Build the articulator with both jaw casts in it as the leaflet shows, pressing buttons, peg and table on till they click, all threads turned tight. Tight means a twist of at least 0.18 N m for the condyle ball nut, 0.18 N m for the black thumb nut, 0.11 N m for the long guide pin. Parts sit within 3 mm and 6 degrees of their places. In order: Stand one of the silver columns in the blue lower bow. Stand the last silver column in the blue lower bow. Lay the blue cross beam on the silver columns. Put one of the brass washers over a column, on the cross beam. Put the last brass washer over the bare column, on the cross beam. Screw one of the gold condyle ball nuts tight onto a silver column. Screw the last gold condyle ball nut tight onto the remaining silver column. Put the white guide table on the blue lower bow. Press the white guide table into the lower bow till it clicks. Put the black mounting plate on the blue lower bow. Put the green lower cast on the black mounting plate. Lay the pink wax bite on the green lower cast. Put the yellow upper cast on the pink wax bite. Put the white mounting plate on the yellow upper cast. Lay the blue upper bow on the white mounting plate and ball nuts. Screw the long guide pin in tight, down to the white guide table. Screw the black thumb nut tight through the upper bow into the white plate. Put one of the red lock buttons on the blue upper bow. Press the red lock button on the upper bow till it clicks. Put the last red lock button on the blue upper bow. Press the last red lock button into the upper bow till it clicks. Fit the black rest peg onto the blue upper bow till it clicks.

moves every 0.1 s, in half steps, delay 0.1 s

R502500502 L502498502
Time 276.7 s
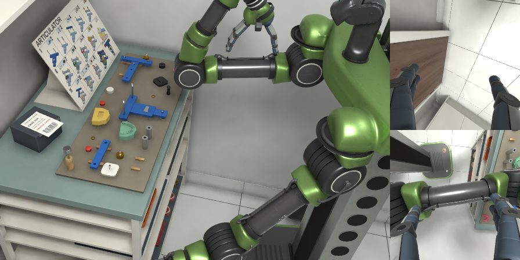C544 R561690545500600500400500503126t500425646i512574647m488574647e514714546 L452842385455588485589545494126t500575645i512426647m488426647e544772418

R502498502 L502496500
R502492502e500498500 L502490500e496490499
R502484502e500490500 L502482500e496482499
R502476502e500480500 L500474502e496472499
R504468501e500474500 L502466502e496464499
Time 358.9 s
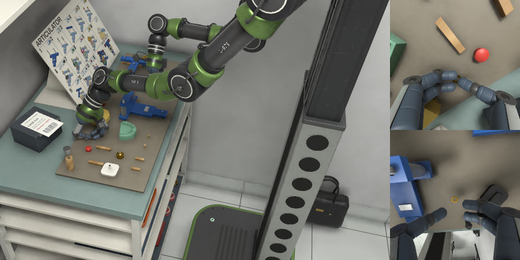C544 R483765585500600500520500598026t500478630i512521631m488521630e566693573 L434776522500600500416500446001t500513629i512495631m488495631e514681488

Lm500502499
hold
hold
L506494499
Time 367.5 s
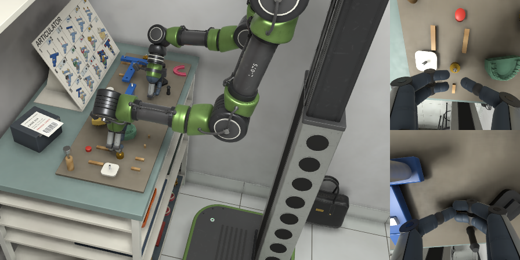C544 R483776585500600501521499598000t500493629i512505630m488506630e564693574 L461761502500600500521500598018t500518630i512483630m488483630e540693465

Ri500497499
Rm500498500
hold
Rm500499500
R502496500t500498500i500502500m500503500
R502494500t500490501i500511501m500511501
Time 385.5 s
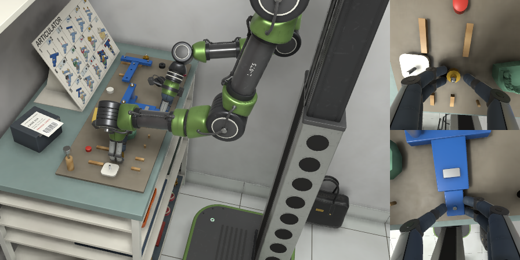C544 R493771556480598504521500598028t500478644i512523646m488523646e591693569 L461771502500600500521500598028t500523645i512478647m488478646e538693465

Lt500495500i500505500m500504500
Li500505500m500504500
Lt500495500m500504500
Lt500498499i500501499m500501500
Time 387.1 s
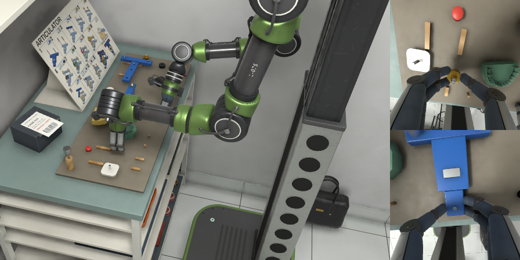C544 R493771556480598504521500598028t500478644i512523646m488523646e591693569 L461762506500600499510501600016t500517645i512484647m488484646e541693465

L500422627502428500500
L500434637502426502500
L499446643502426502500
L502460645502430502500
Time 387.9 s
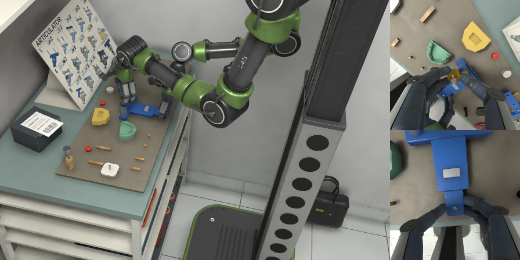C544 R493771556480598504521500598028t500478644i512523646m488523646e591693569 L460747546500600499443501582016t500517645i512484647m488484646e536692475

L503504534
hold
hold
L502498500502500502500
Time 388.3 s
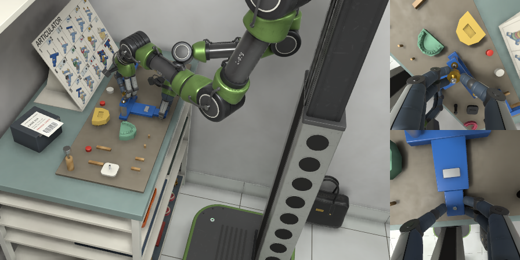C544 R493771556480598504520500598028t500478644i512523646m488523646e591693569 L460748552500600499438501578016t500517645i512484647m488484646e534690480

hold
hold
Lt500492497i500509496
hold
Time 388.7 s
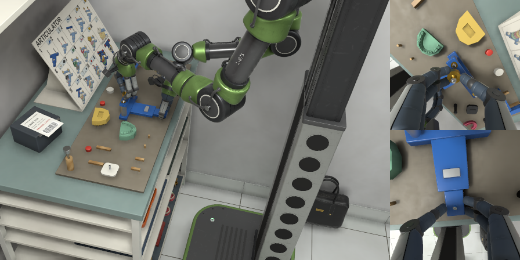C544 R493771556480598504521500598028t500478644i512523646m488523646e591693569 L460748552500600500438500578016t500517645i512484647m488484646e534690479

Rt500523491i500480493m500480493
hold
hold
L494502491498500500500
L489508486494500499500
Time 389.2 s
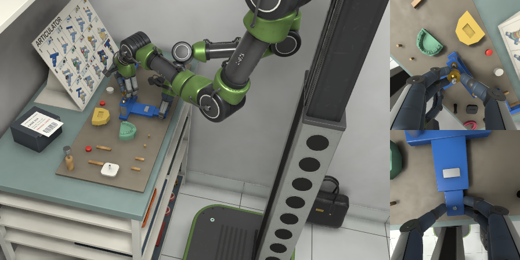C544 R493771556480598504521500598028t500477644i512522646m488523646e591693569 L460748552500600500438500578015t500517645i512484646m488484646e534690479

L488514484
L492518489
L496520493498500500500
L499516496
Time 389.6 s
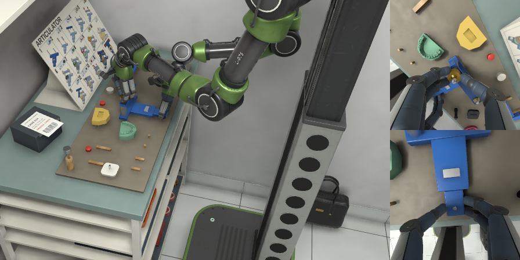C544 R493771556480598504521500598028t500477644i512522646m488523646e591693569 L458750550500600498438502578015t500517645i512484646m488484646e533690480

L502512498
hold
hold
hold
L504502499500540500500
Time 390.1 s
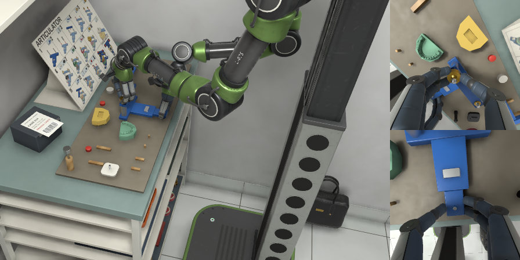C544 R493771556480598504521500598028t500477644i512522646m488523646e591693569 L458752550500600497438502578015t500517645i512485646m488484646e533690480

L504502499500582500500
L504502499500622500500
L502502500500642500500
L502502500502652500500
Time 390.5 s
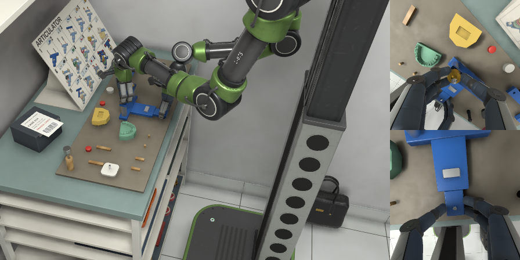C544 R493771556480598504521500598028t500477644i512522646m488523646e591693569 L458752550499600496466503594015t500517645i512485646m488485646e531689480

L502500502504658499500
L504500501504660497500
L504500501504660497500
L504500499502660498500
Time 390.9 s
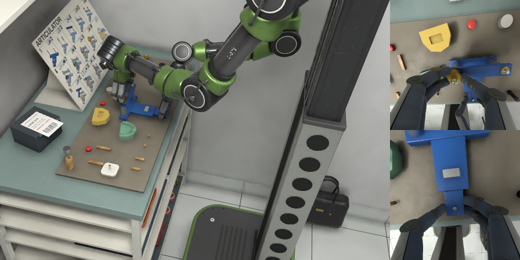C544 R493771556480598504520500598028t500477644i512522646m488523646e591693569 L458752550496600498556504583015t500517644i512485646m488485646e518683487

L504500499502658498500t500493498i500506498
L504500499501628496500t500497499i500503499m500503499
L504500501501582496500t500501500i500499500m500499500
L504500501501510496500t500502500i500498500m500498500
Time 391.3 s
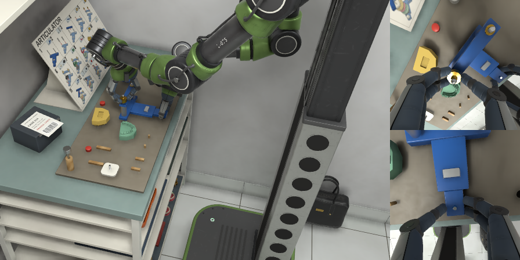C544 R493771556480598504521500598028t500477644i512522646m488522646e591693569 L458752550496600501597503525015t500518645i512485646m488485646e511677494

L502500502502438498500i500498500
L502500500502386498500
L504498499501358496500
L504496499503370495500
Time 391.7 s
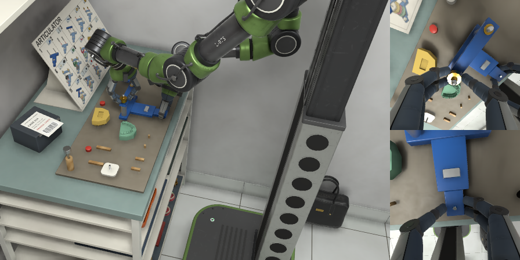C544 R493771556480598504521500598028t500477644i512522646m488522646e591693569 L458752551497600501592502538020t500520645i512483646m488482646e512679492

L504496499503398495500
L504496499504424497500t500499500
L502498500502440498500
L502500500500520502500
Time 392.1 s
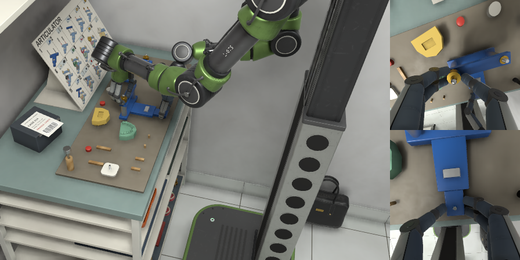C544 R493771556480598504521500598028t500477644i512522646m488522646e591693569 L458752551499600501553500585020t500520645i512483646m488482646e520685485

hold
hold
hold
hold
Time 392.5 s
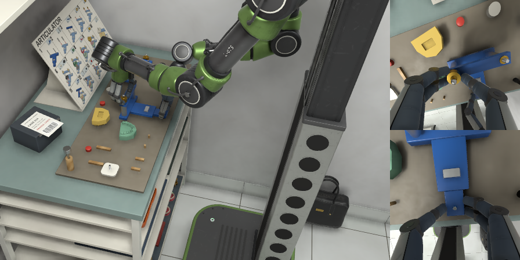C544 R493771556480598504521500598028t500477644i512522646m488522646e591693569 L458752551498600501558500581020t500519645i512482646m488482646e519684486

Li500501500
L502498498500492500500
L500498498500454498500
L500498498500408498500
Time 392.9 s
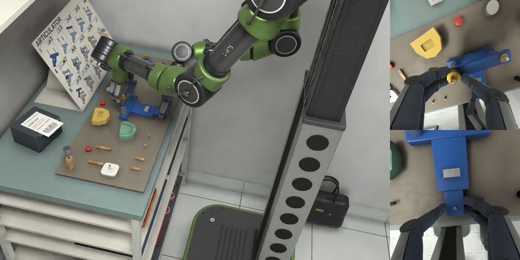C544 R493771556480598504521500598028t500477644i512522646m488522646e591693569 L458752551498600501559500581020t500519645i512482646m488482646e519684486

L502498498500372498500
L502498498502356498500
L502498500502354498500
L502496500504360499500t500501501i500501501m500501501
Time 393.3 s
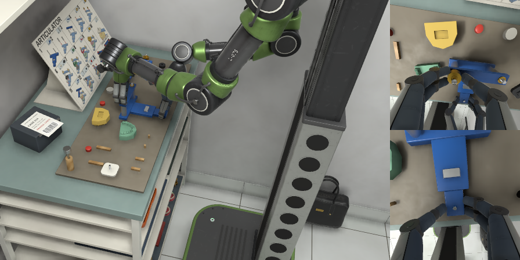C544 R493771556480598504521500598028t500477644i512522646m488522646e591693569 L458752550500600499506501600020t500520645i512483646m488482646e526688482

R502500500 L500496502504390501500t500499500i500501500m500500501
L500496502502432502500t500494498i500504499m500503499
L500498502502498502500t500490496i500507497m500506497
L504498501500560500500m500507497
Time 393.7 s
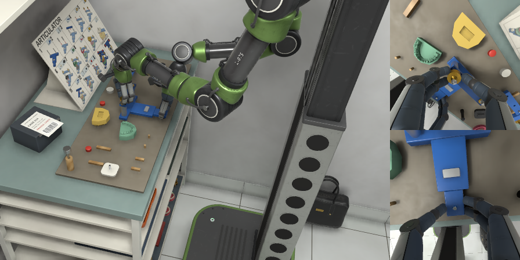C544 R493771556480598504521500598028t500477644i512522646m488522646e591693569 L458752550500600500445500583019t500519645i512483646m488482647e533690479

L504498501500606500500t500491498i500507498m500508498
L504498501500634500500t500495499i500504499m500505499
L504498501502648500500
L504498501504656499500
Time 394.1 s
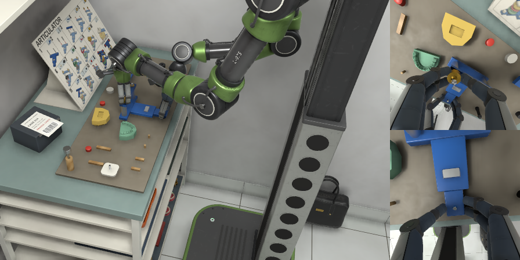C544 R493771556480598504521500598028t500477644i512522646m488522646e591693569 L458752550500600498484502599017t500518645i512484646m488483646e529689481

L504498499504658497500
L504498499502658498500
L504498499502658498500
L504498499502658498500t500493497i500505498m500506498
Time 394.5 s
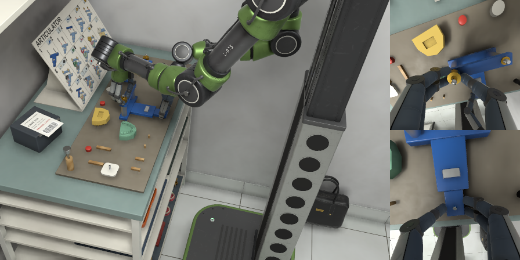C544 R493771556480598504520500598028t500477644i512522646m488522646e591693569 L458752550499600499563501577017t500518645i512484646m488483646e517683487

L504496499502634498500t500496499i500503499m500503499
L504496497500592498500t500500501i500500501m500501500
L502496500500524498500t500502500i500498500m500498500
L502498500500450500500
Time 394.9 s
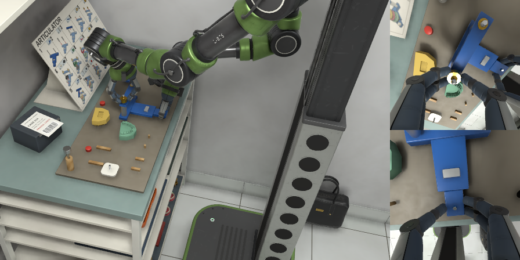C544 R493771556480598504521500598028t500477644i512522646m488522646e591693569 L459752550499600500599501513018t500518645i512484646m488482646e508674496

L502500500500392500500
L502498498500360500500
L502498500500348500500
L502496500502344500500
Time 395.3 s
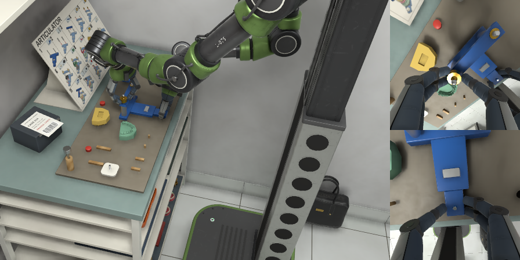C544 R493771556480598504521500598028t500477644i512522646m488522646e591693569 L458752550499600499586501551021t500520645i512483646m488481646e512679492

L502496500502344500500
L502496500504344499500
L502498500504346501500i500499500
L500498500502352502500
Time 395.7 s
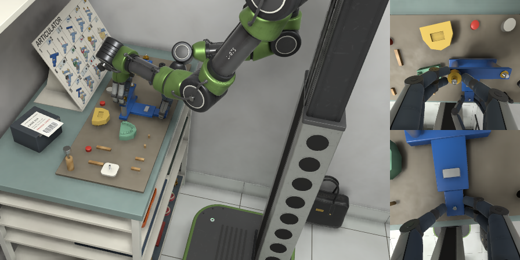C544 R493771556480598504521500598028t500477644i512522646m488522646e591693569 L458752550500600498519502598021t500520645i512482646m488481646e524687483

L500498502502370502500t500502501i500502501m500504501
Rt500522492i500480492m500479492 L499496504505408503500t500498500i500501500m500502500
L501496504505458503500t500494499i500505499m500505499
L502498502502524502500t500489496i500508497m500507497
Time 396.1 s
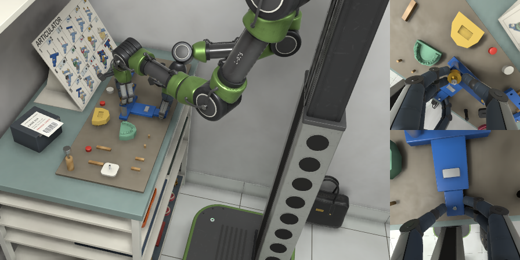C544 R493771556480598504520500598028t500477644i512522646m488522646e591693569 L458752550501600499448501586021t500521645i512483646m488483647e532690480

L504498499500580500500t500491497
L504498499500620500500t500493498i500507498
L504498499500642500500t500495499i500505499m500504499
L504498501502652500500t500493498m500505499
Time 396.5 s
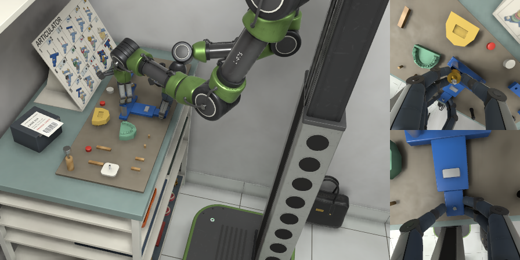C544 R493771556480598504521500598028t500477645i512522645m488522645e591693569 L458752550501600499473501596016t500518644i512485646m488484646e530689480

L504498499504656497500t500492497i500506498
L504498499504658497500t500491497m500505498
L504496499502658498500m500506498
L504496497502658498500
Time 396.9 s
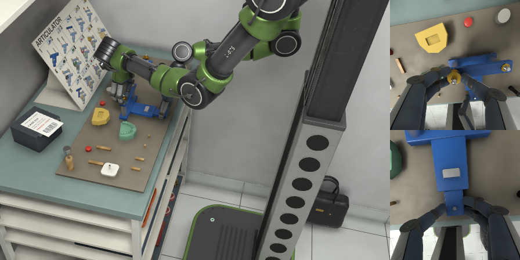C544 R493771556480598504521500598028t500477645i512522645m488522645e591693569 L458752550499600499553502585015t500518644i512485646m488485646e519684486

L504496497499654496500t500493498i500505499m500504499
L504496497499618496500t500497499i500502499m500502499
Lt500501500i500499500m500499500
L504496499500494498500t500502500i500498500m500498500
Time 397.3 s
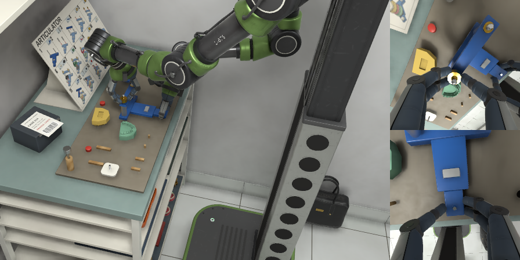C544 R493771556480598504521500598028t500477645i512522645m488522645e591693569 L458752550499600500598501520016t500518645i512485646m488485646e508675496

L502498500500426500500
L502498498500378500500
L502498498500354500500
L502498500502346498500
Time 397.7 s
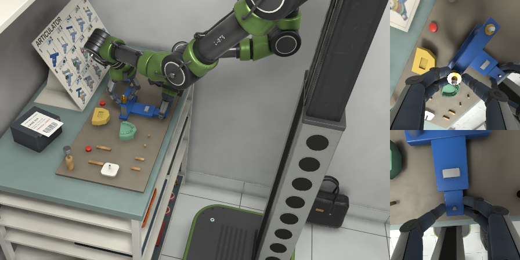C544 R493771556480598504521500598028t500477645i512522645m488522645e591693569 L458752551499600499592501540020t500520645i512483646m488482646e510677493

L502498500502344500500
L502498500502344500500
L502496500502344500500
L502496500504348501500
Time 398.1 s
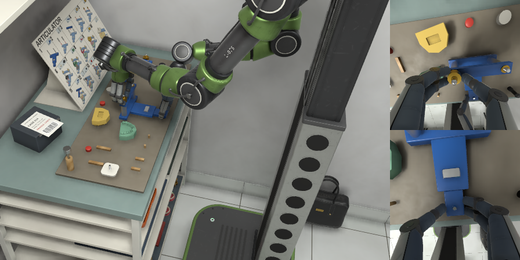C544 R493771556480598504521500598028t500477645i512522645m488522645e591693569 L458752550500600498531502595020t500520645i512483646m488482646e522686484

L500496502504356501500t500501501i500499501
L500496502505384503500
L500498502503422504500t500496499i500503499m500503499
L500498502t500491497i500507498m500507498
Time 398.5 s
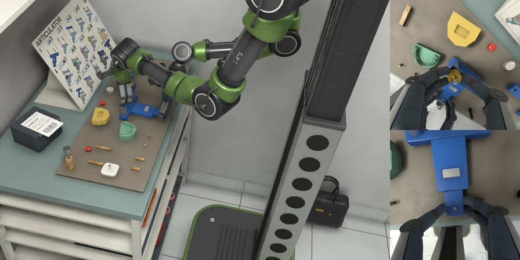C544 R493771556480598504521500598028t500477645i512522645m488522645e591693569 L458752550501600499455501589022t500521645i512482647m488482646e531690480

L502498502500482502500t500490496i500508497m500508498
Lt500493498i500506498
Li500507498m500508498
Lt500493498i500508498
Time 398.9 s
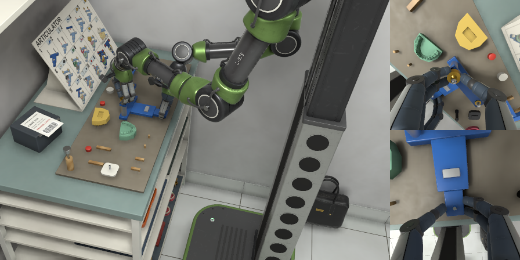C544 R493771556480598504521500598028t500477645i512522645m488522645e591693569 L458752550500600500439500579016t500517644i512484646m488483646e533690479

hold
hold
L502498500500526500500
L502498500500566498500
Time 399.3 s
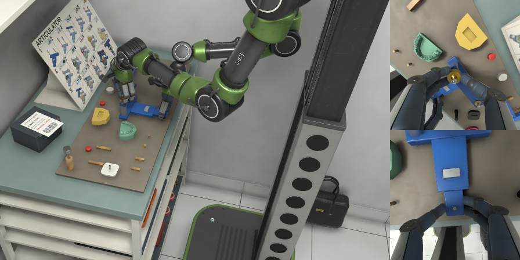C544 R493771556480598504521500598028t500477645i512522645m488522645e591693569 L458752551500600500439500579016t500518644i512485646m488484646e533690479

L504500499500604498500
L504500499502632500500
L504498499502646500500
L504498501504654499500
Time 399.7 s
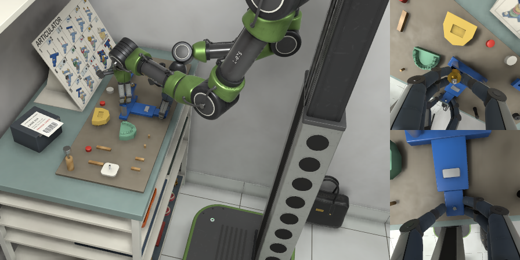C544 R493771556480598504521500598028t500477645i512522645m488522645e591693569 L458752550501600498479502598016t500518645i512485646m488484646e529689481

L502498502504656499500
L502498502504656499500
L504498499502656498500
L504498499502656498500
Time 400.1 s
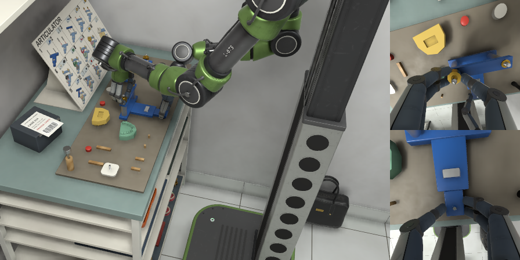C544 R493771556480598504521500598028t500477645i512522645m488522645e591693569 L458752550499600499559501581016t500518645i512485646m488484646e518683487

L504498499500640498500t500495499i500504499m500504499
L504498499500600498500t500499500i500501500m500501500
L504498499500540498500t500501500i500499500m500499500
L504498499500466498500t500502500i500498500m500498500
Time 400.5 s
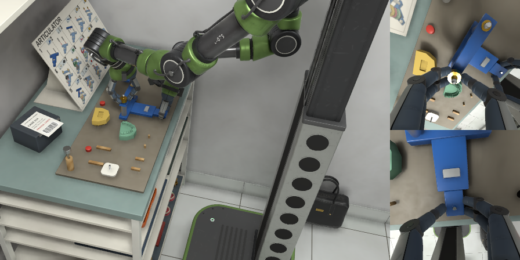C544 R493771556480598504521500598028t500477645i512522645m488522645e591693569 L458752550499600500598501517017t500518645i512485647m488483646e508675496

L502500500500404500500
L502500498500366500500
L502498498500350500500t500499500
L502498498502344500500
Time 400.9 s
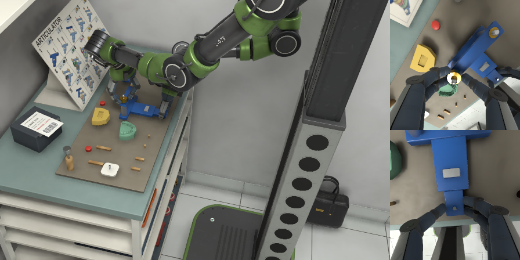C544 R493771556480598504521500598028t500477645i512522645m488522645e591693569 L458752551500600499588501548021t500520645i512483647m488481647e511678492

L502496500502342500500
L500498500502342500500
L500496500502346502500
L500498500502352502500t500499499
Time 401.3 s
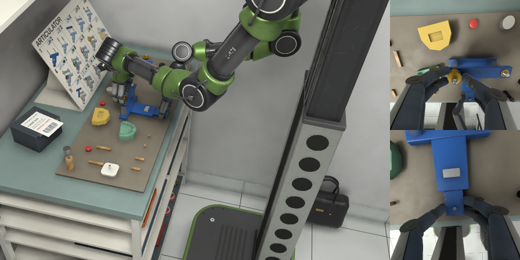C544 R493771556480598504521500598028t500477645i512522645m488522645e591693569 L458752550501600498521502598020t500520645i512482647m488481647e523686483

L500496500503364504500t500501500i500502500m500503500
L500496502505398503500t500497499i500503499m500503499
L500496502505444503500t500493498i500506498m500506498
L502498502502512502500t500491498i500507498m500506498
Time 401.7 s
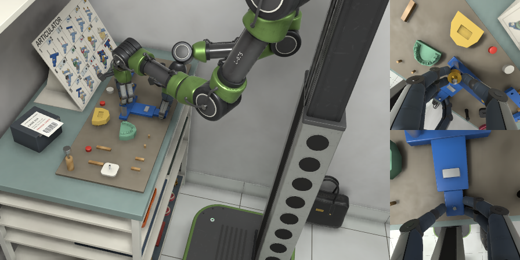C544 R493771556480598504521500598028t500477645i512522645m488522645e591693569 L458752550501600499449501586020t500520645i512483647m488483646e532690480

L502498502500570500500t500493498m500505498
L504498499500614500500t500495499i500506498m500504499
L504498501500638500500
L504498501502650500500
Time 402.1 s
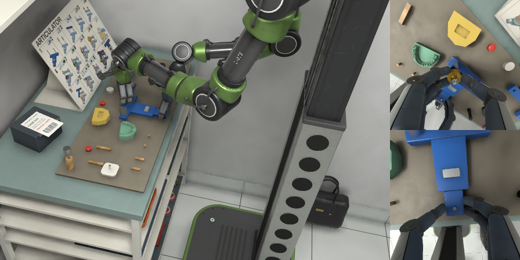C544 R493771556480598504521500598028t500477645i512522645m488522645e591693569 L458752550501600499468501595016t500518645i512484646m488485646e530689480

L502498502504656499500t500495498m500502499
L502498502504658499500
L502496500504658499500
L502496500502658498500t500494498i500506498m500503499
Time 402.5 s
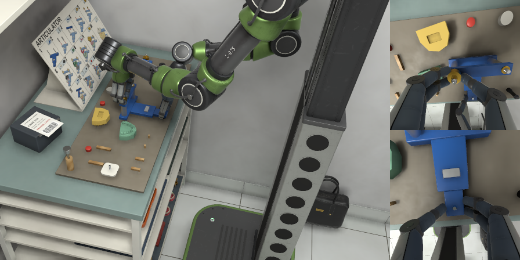C544 R493771556480598504521500598028t500477645i512522645m488522645e591693569 L458753550500600498548502588016t500518645i512484646m488485646e520684486

L504496499502656498500
L504496499499626496500t500497499i500503499m500501500
L504496499500582498500t500501500i500499500m500499500
L504496499500508498500t500502500i500498500m500498500
